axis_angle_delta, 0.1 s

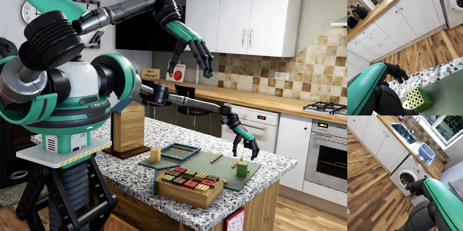R 430 8 526, 0 0 -100, 100 0 0, 96, tips 15 -12 123, 21 106 124, 4 106 125, -13 107 122, -28 104 102. L 472 574 111, 0 0 -100, -100 -7 0, 64, tips 15 -7 125, 24 -86 126, 7 -86 126, -10 -40 66, -21 -39 59. Base. Camera 797 -815 608, -43 87 -23, 89 45 5

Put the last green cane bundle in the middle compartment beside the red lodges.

right position: 0.0 0.0 0.0
left position: -0.4 0.5 -0.5; rotation: 0.24 0.20 0.95 2.0; gripper: 6.4; thumb: 0.0 0.0 0.0; index: 0.0 0.0 0.0; middle: 0.0 0.1 0.0; ring: 0.0 0.0 0.0; little: 0.0 -0.1 -0.1
base: 0.0 0.0 0.0
